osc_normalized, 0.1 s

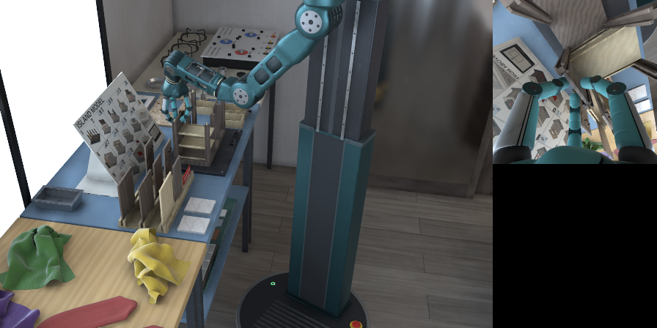R 96 -520 175, 0 2 -100, 60 80 2, 23, tips 0 -20 152, 17 10 152, -17 10 153. Base. Camera 1406 690 1120, -69 -48 -54, -58 82 1

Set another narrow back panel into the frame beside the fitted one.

[0.003, -0.001, 0.030, 0.000, 0.000, 0.000, 0.69, 0.000, 0.000, 0.000, 0.000, 0.000, 0.000, 0.000, 0.000, 0.000, 0.000, 0.000, 0.000]
